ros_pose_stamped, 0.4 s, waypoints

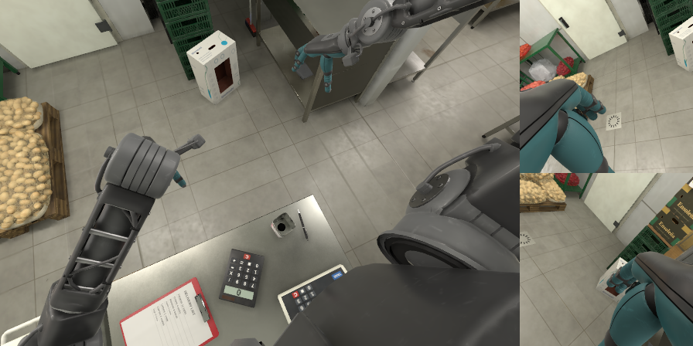R 418 -486 502, 0 0 -100, 100 0 0, 96, tips 15 -12 123, 21 106 124, 4 106 125, -13 107 122. L 494 -28 503, 0 0 -100, -100 0 0, 96, tips 15 12 123, 21 -106 124, 4 -106 125, -13 -107 122. Base. Head -46 69. Camera 199 -40 964, 25 -26 -93, -72 -69 0
right_pose: {position: {x: 0.4182, y: -0.4860, z: 0.5015}, orientation: {x: 0.707, y: 0.707, z: 0.002, w: 0.000}}
right_gripper: {position: 0.0960}
right_thumb: {thumb_x: 0.0149, thumb_y: -0.0120, thumb_z: 0.1231}
right_index: {index_x: 0.0211, index_y: 0.1056, index_z: 0.1242}
right_middle: {middle_x: 0.0039, middle_y: 0.1063, middle_z: 0.1253}
right_ring: {ring_x: -0.0125, ring_y: 0.1067, ring_z: 0.1216}
left_pose: {position: {x: 0.4941, y: -0.0278, z: 0.5034}, orientation: {x: -0.708, y: 0.707, z: 0.002, w: 0.000}}
left_gripper: {position: 0.0960}
left_thumb: {thumb_x: 0.0151, thumb_y: 0.0120, thumb_z: 0.1231}
left_index: {index_x: 0.0211, index_y: -0.1057, index_z: 0.1242}
left_middle: {middle_x: 0.0040, middle_y: -0.1062, middle_z: 0.1253}
left_ring: {ring_x: -0.0125, ring_y: -0.1069, ring_z: 0.1216}
base: {forward: 0.0000, left: 0.0000, turn_left: 0.000}
head: {pan: -0.811, tilt: 1.200}

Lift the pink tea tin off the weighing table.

right_pose: {position: {x: 0.4180, y: -0.4863, z: 0.5017}, orientation: {x: 0.707, y: 0.707, z: 0.000, w: 0.000}}
left_pose: {position: {x: 0.4939, y: -0.0281, z: 0.5035}, orientation: {x: -0.707, y: 0.707, z: 0.001, w: 0.000}}
base: {forward: 0.0099, left: 0.0219, turn_left: -0.099}
